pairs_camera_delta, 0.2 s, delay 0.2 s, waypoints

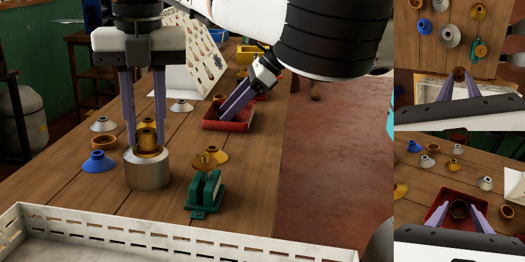R 78 -49 1090, -63 70 34, 4 -40 91, 67. L -79 8 627, 1 92 40, 100 -2 2, 32. Base. Camera 416, -1 -92 -40

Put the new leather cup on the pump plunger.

R: position x=-14 y=-46 z=-26 rotation rx=+0.0 ry=+0.2 rz=+0.0 grip=+4 | L: position x=+1 y=+0 z=+0 rotation rx=-0.1 ry=+0.6 rz=-0.1 grip=-32 | base forward=+0 left=+0 turn_left=+0.0
